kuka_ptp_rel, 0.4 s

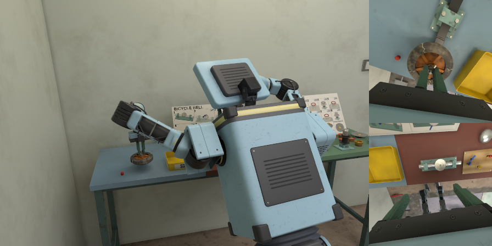R joints 150 24 -87 103 -62 98 -98, 427 -63 249, 0 0 -100, 0 -100 0, 110. L joints -13 130 32 90 119 -71 23, 546 414 101, 1 -1 -100, 4 -100 1, 13. Torso joints 320. Base. Camera -804 589 669, 91 -29 -29, -31 -95 -4

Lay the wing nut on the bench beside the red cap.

L: PTP_REL {A1 0.95, A2 1.03, A3 -1.69, A4 -0.26, A5 1.30, A6 0.76, A7 12.07}
L: GRIP(9.7)
